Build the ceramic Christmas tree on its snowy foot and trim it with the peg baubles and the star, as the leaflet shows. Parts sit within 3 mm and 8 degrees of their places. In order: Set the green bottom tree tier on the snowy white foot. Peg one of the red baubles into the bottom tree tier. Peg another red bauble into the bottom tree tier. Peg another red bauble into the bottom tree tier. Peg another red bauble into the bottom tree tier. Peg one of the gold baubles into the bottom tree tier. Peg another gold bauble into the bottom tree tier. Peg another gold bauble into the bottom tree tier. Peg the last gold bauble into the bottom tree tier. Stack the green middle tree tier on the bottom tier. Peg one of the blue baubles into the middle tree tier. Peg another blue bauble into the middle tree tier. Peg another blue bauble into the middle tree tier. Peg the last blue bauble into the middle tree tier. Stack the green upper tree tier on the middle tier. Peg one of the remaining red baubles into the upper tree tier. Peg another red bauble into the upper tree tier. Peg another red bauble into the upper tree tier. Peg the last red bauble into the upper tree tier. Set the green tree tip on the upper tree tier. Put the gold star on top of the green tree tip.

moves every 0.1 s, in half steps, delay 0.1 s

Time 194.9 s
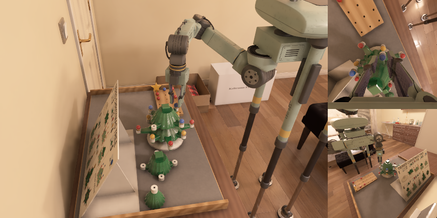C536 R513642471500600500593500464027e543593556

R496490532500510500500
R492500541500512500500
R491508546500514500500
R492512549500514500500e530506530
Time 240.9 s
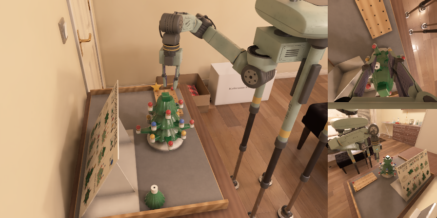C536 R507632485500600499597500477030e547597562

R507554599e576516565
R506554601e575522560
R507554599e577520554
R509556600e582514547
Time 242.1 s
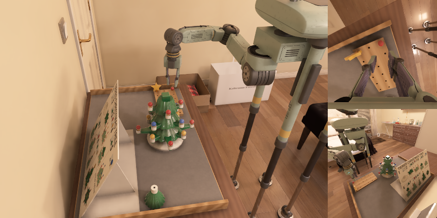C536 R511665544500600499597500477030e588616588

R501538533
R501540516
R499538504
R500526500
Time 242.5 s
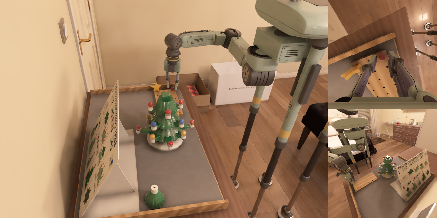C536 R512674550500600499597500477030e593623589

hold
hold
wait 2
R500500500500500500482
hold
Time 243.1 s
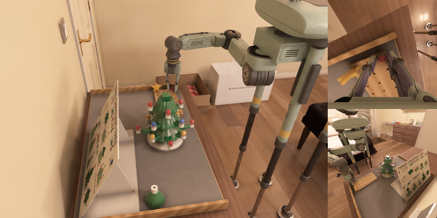C536 R512675550500600500597500477030e593623589

hold
hold
hold
hold
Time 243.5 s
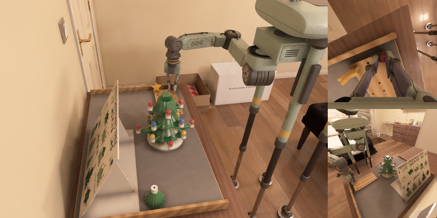C536 R512676550500600500597500477018e593623589

R500500500500500500493
R500500500500500500504
R500488500
R500468500e497478498
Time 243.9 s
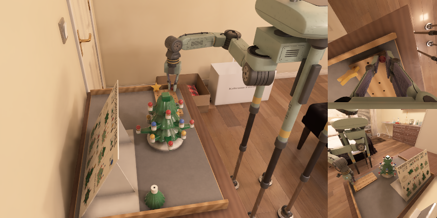C536 R512675550500600500597500477017e593623589

R499454492e491468496
R497452480500496500500
R494454461500490500500
R490450436501484498500
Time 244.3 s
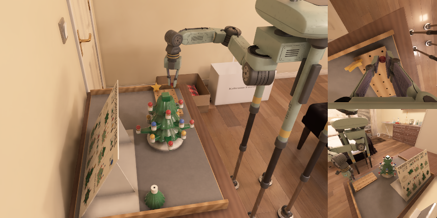C536 R511666547500600500598500479017e592618588

R488448417500482500500e443466483
R486450411500480500500e437464478
R486450408498478499500e433462473
R485450405498478499500e431464469
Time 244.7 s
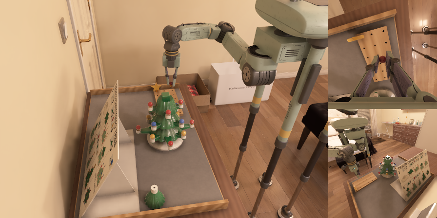C536 R509655530500600501600500492017e581612585

R487452406500478500500e432464465
R485450405499478502500e429468461
R486450408497478500500e431468455
R487450406498478499500e431466449
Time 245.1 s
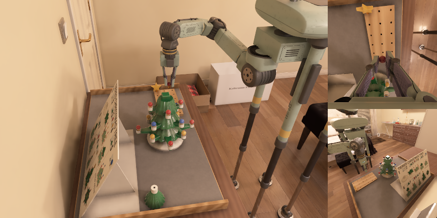C536 R505644508500600500599500510017e562602575

R486450403500478500500e432466443
R485450405499478502500e436466438
R487450406499478502500e438468435
R486450408500480500500e443466432
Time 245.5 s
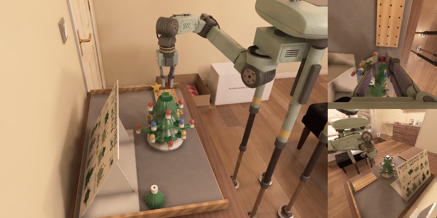C536 R503634490500600500597500524017e551596566

R486456411500480500500e447470430
R489466420500482500500e457478437
R490480439499486502500e468488452
R494498461499490502500e480498473
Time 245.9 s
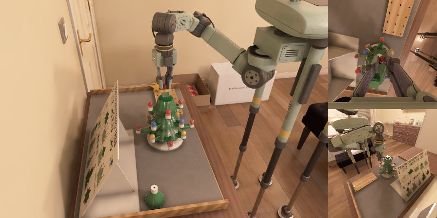C536 R500626473500600501593499537017e540590551

R497508480
hold
hold
R500500500
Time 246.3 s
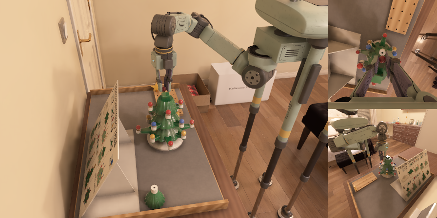C536 R500627469500600500592500540017e537590547

hold
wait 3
R498510503
R495522506
R496528505
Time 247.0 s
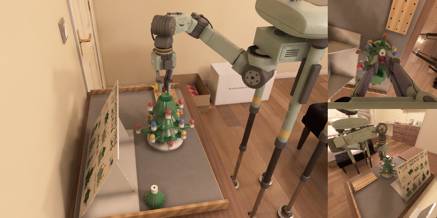C536 R499628469500600500592500540017e537590547

R499526502
R502516501
hold
hold
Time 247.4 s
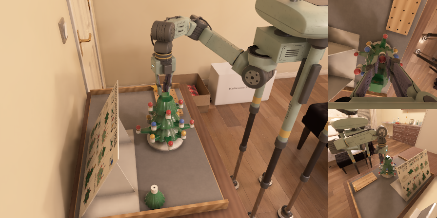C536 R499632470500600500592500540017e537593549

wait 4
R499500502
hold
hold
hold
R500504500
R500508500
R500508500
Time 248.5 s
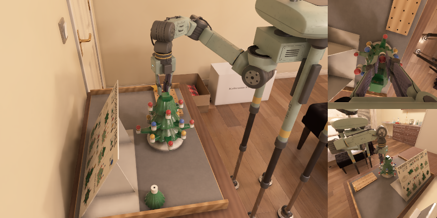C536 R499633470500600500592500540017e537594549

R500506500500500500510
R500504500500500500509
hold
R500500500
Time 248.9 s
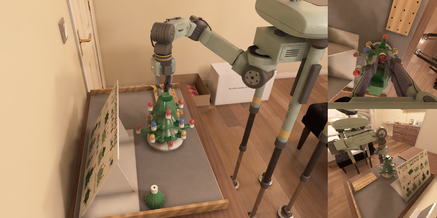C536 R499634470500600500592500540025e537594549

R500496500
R500476500e505484496
R501454498500500500510e507474490
R499442487e501470478
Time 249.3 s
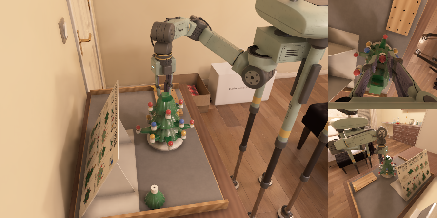C536 R499632470500600500592500540026e537593549

R500446473e494472468
R499454464e490472463
R498464462500502500500e490476463
R499478457e488482462
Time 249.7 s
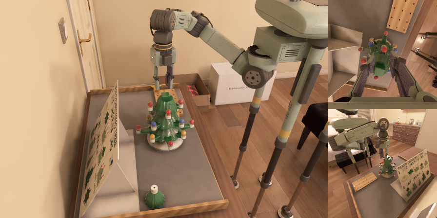C536 R499620464500600500592500540036e536586541

R499492457500502500500e487490463
R498498452500502500500e484492461
R499498447e482492457
R499500440500502500500e481494451
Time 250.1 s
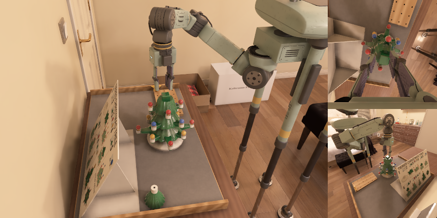C536 R499618456500600500592500539036e533584535

R498502439e484494451
R498506442499502502500e487496453
R499512447499502502500e486500458
R499526437e472524450
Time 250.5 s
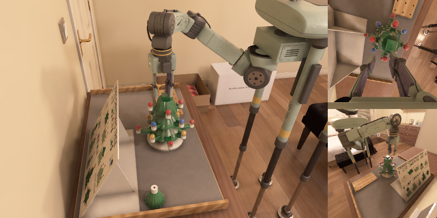C536 R499618444500600501593500538036e530583524

R497542419500504500500e461540435
R497552409e465538425
R498554404499504502500e477528424
R498554404499504502500e483524421
